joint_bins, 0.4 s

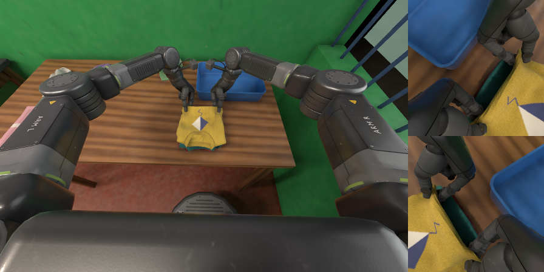R joints 83 15 -94 56 102 -75 17, 520 -47 61, -64 0 -77, 69 44 -58, 2, tips 15 29 124, 24 46 124, 7 46 125, -11 43 56, -22 42 51. L joints 81 20 -89 59 98 -77 16, 520 85 60, -64 -1 -77, -69 44 57, 2, tips 15 -31 125, 24 -48 125, 6 -47 125, -10 -43 56, -22 -41 51. Torso joints 293. Base. Camera 82 2 567, 50 1 -87, 2 -100 0

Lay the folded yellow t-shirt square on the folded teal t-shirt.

128 128 128 127 128 128 128 89 124 92 141 133 159 135 130 159 136 128 127 133 128 127 132 128 128 128 127 128 128 128 86 124 166 141 133 96 136 130 98 136 128 130 136 128 129 134 128 128 128 128
